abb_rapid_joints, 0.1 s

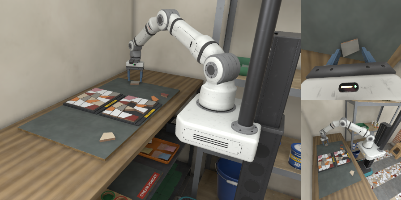R joints 30 63 63 0 54 -140, 662 -351 37, 0 0 -100, 94 34 0, 68. Torso joints 591. Base. Camera -115 985 573, 41 -82 -40, -89 -46 4
MoveAbsJ [30.2,63.3,62.6,-0.1,54.0,-139.8], vmax, fine, tool0;
g_MoveTo 68.0;
Set_torso [591.3];
Set_base [0.0,0.0,0.0];

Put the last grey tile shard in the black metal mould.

MoveAbsJ [30.2,63.8,62.6,-0.1,53.5,-139.8], vmax, fine, tool0;
Set_base [0.1,0.0,0.0];
